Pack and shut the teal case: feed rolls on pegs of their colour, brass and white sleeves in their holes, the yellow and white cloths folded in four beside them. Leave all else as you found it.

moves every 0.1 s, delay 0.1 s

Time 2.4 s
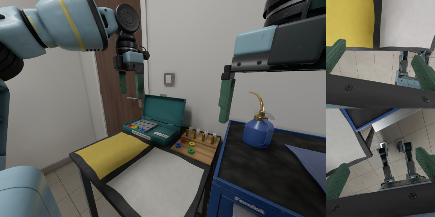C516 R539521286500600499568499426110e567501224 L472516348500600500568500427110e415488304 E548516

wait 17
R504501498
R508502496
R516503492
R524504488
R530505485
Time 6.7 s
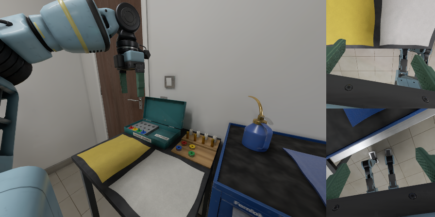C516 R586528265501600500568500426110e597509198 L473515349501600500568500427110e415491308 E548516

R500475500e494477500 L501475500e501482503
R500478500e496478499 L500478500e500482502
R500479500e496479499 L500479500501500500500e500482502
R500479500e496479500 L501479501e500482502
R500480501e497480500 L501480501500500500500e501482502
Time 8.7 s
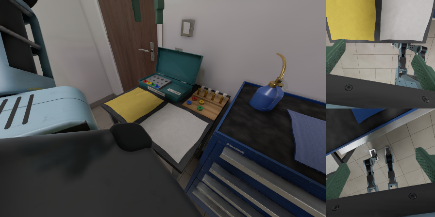C546 R593518261500600500559500419110e594499192 L491505357501600500560500420110e429484326 E554546

hold
hold
hold
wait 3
B499501497
B497505491
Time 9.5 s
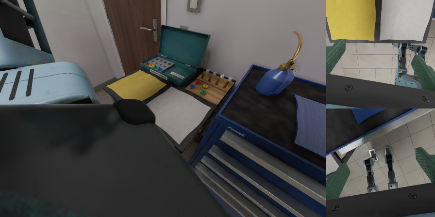C549 R594517260500600500558500419110e593498192 L492504358501600500559500419110e430483327 E554549

B495509483
R498499501 B492514475
B489518468
B487522460
B485526454
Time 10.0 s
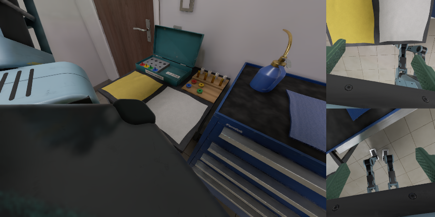C549 R594517260500600500558500419110e593498192 L492504358500600500559500419110e430483327 E554549

B484529448
B482532442
B481534439
B480537435
B480538432
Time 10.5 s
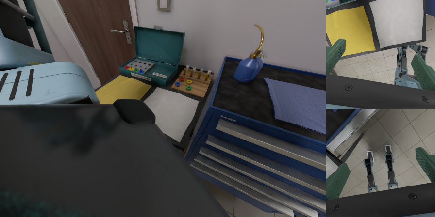C549 R594517260500600500558500419110e593498192 L492504358500600500559500419110e430483327 E554549

B480539430
B479540429
B478540429
B479539431
B480538432
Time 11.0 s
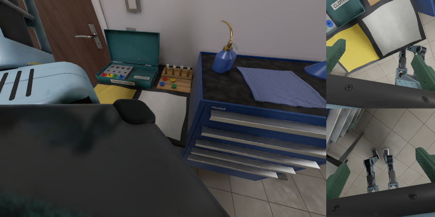C549 R594517260500600500558500419110e593498192 L492504358500600500559500419110e430483327 E554549

B481536435
B481534439
B482531443
B484528449
R501500500 B486525455
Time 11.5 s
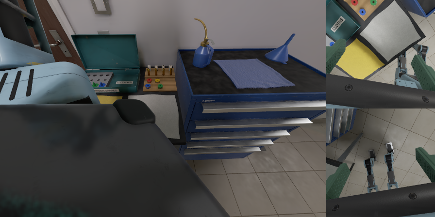C549 R594517260500600500558500419110e592498191 L492504358500600500559500419110e431483329 E554549

B488521462
B490517469
B493513477
B495509484
B497504492
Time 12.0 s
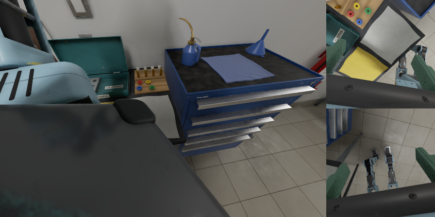C549 R594517260500600500558500419110e593498192 L492504358501600500559500419110e430483327 E554549

hold
hold
hold
hold
hold
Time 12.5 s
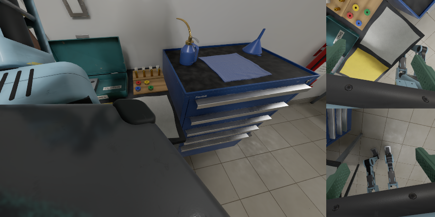C549 R594517260500600500558500419110e593498192 L492504358500600500559500419110e430483327 E554549

hold
hold
L499504501500501500460
L497510502500502500460
L493518503500503500460
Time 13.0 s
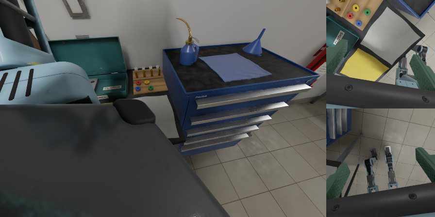C549 R594517260500600500558500419110e593498192 L491506358500600500558500418090e429484328 E554549

L490525504500504500460
L488532506500505500466e481514505
L487537506500506500500e480516504
L487539506500506500500e479522508
L487539507500506500500e481526511
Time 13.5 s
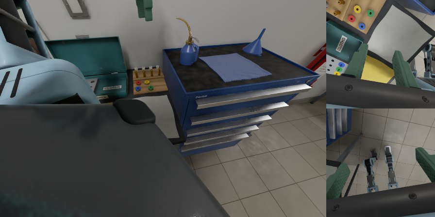C549 R594517260500600500558500419110e593498192 L485523361501600500550500413042e418493332 E554549

L486538507500507500500e482521506
L486538507500507500500e482521504
L486537506500506500500e483527507
L486538506500506500500e485531509
L486539507500506500500e485525504
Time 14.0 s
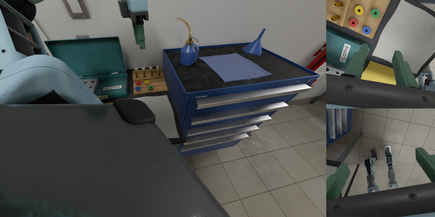C549 R594517260500600500558500419110e593498192 L478544365501600500539500408042e409508335 E554549

L487538507500506500500e486521501
L486538506500506501500e487523501
L486538506500507501500e487521499
L487538507500507500500e488513496
L487537507500506500500
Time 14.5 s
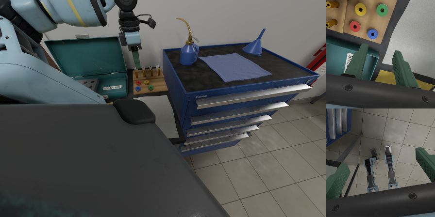C549 R594517260500600500558500419110e593498192 L472563368500600500528500404042e403517336 E554549

L488534505500505500500
L489529504500505500500
L492521504500504500500
L495512503
L498505501
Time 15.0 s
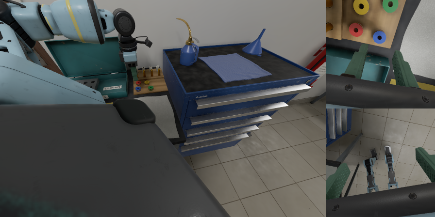C549 R594517260500600500558500419110e593498192 L466579371500600500520500402042e399518333 E554549

hold
hold
L500502500
L500506500
L500510500
L501514500
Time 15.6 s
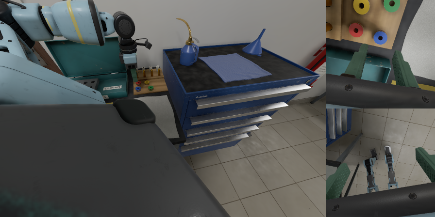C549 R594517260500600500558500419110e593498192 L466581371500600500520500402042e399519333 E554549

L501518500500501501500
L500521500
L500522500
L501521500
L501519500
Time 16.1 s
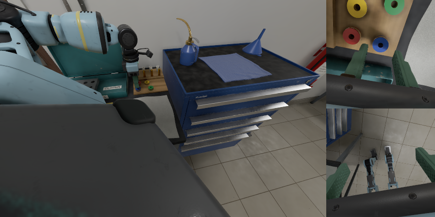C549 R594517260500600500558500419110e593498192 L466591371499600500519500402042e400521334 E554549

L500516500
L500512500
L500507500
L500503500
L500501500
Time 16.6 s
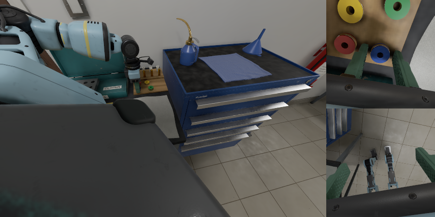C549 R594517260500600500558500419110e593498192 L466598371499600500519500402042e401522336 E554549

hold
hold
L500500500500500500496
hold
L500500500500500500496
L500500500500500500496
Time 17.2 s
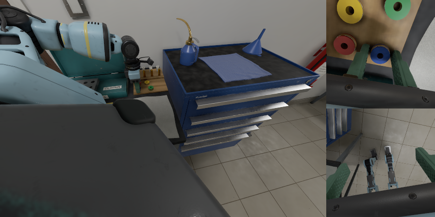C549 R594517260500600500558500419110e593498192 L466598371499600500519500402035e401523336 E554549

L500500500500500500496
L500500500500500500496
L500500500500500500496
L500500500500500500496
hold
L500500500500500500496
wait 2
L500496500500500500505
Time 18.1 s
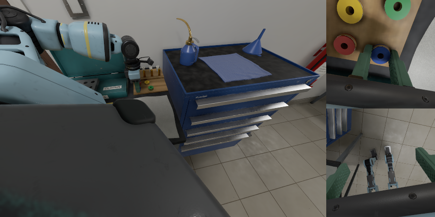C549 R594517260500600500558500419110e593498192 L466598371499600500519500402029e401523336 E554549

L500490500
L500480500
L499472500
L495466499
L489465498
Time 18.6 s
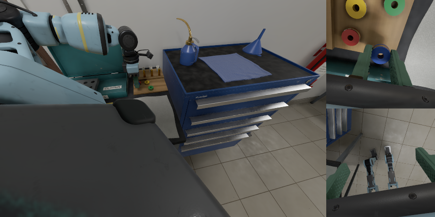C549 R594517260500600500558500419110e593498192 L466587371500600500519500402029e399519333 E554549

L478471495
L469480493
L463490492499499500500
L460497492
L460500492500500500500
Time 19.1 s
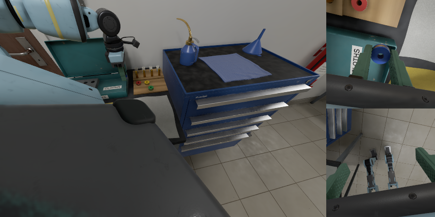C549 R594517260500600500558500419110e593498192 L451578368500600500520500402029e393510322 E554549

L460500492
L460499491
L460500491
L460500492e487501471
L460500492
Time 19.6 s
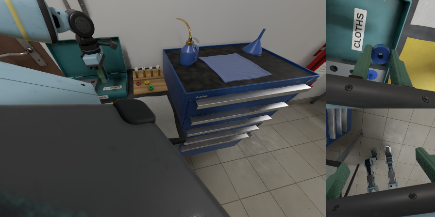C549 R594517260500600500558500419110e593498192 L427578362500600500519500402029e383506301 E554549

L460499492
L460499492
L464500493
L470500494
L479500496
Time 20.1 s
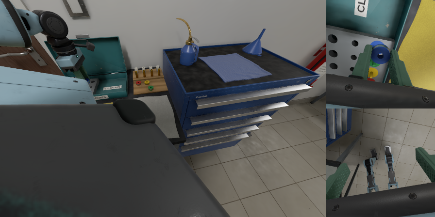C549 R594517260500600500558500419110e593498192 L409578359500600500519500402029e379507290 E554549

L487500498
L494500499
hold
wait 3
L500501500
L500503500
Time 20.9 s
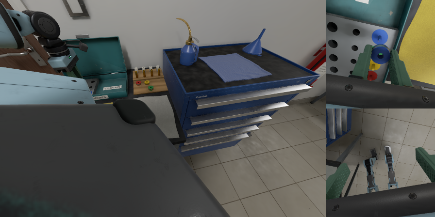C549 R594517260500600500558500419110e593498192 L404578358500600500519500402029e378507286 E554549

L501505500
L501506501
L501505501
L500505501
L500506500
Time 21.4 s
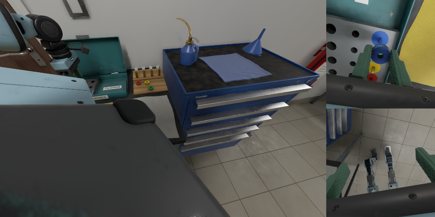C549 R594517260500600500558500419110e593498192 L404580358500600500519500402029e378508287 E554549

L500506500
L501505500
L501505500
L500506500
L500506500
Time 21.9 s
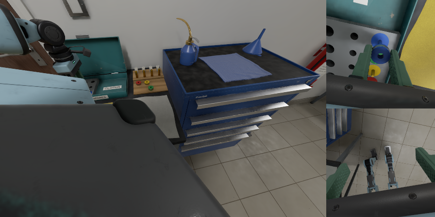C549 R594517260500600500558500419110e593498192 L404583358500600500519500402029e378509288 E554549

L500505500
L500505500
L500506501
L500506501
L500505500
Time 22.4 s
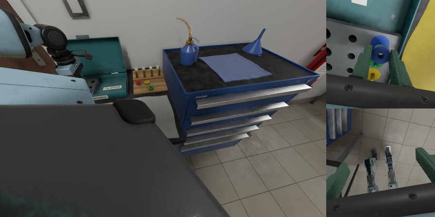C549 R594517260500600500558500419110e593498192 L404587358500600500519500402029e378510289 E554549

L500505499
L500506500
L500506500500500499500
L500505500
L500505500
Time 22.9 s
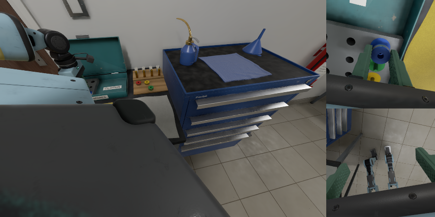C549 R594517260500600500558500419110e593498192 L404590358500600500519500402029e377511289 E554549

L500506500
L500506500
L500505500
L500504500
L500504500
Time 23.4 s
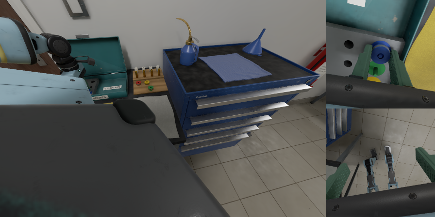C549 R594517260500600500558500419110e593498192 L404593358500600500519500402029e377512291 E554549

hold
hold
hold
L500500500500500500510
hold
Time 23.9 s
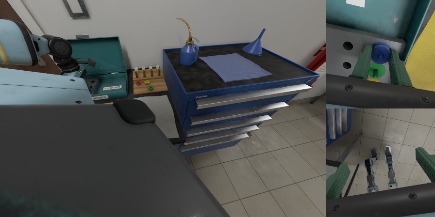C549 R594517260500600500558500419110e593498192 L404594358500600500519500402029e377512291 E554549

hold
hold
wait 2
L500496500
L500490500
L500482500
